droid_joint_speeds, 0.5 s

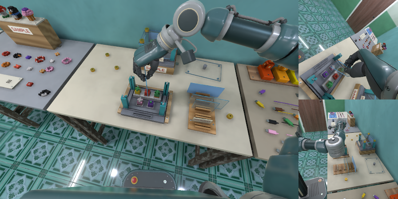R joints 97 41 -88 111 112 -58 -32, 445 24 202, 9 4 -100, -13 99 3, 0, tips 15 41 124, 24 54 126, 7 54 125, -10 43 56, -22 41 51. Torso joints 613. Base. Head 2 57. Camera 123 -1 541, 55 2 -84, 4 -100 0

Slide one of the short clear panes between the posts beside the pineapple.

[0.11, -0.39, -0.21, -0.03, -0.62, 0.36, 1.06, 1.00, 0.000, 0.000, 0.000, 0.000, 0.000, 0.000, 0.000, 0.000, 0.000, 0.000, 0.000, 0.000, 0.000, 0.000, 0.000, 0.002, 0.000, 0.000, 0.000, 0.00, 0.00]
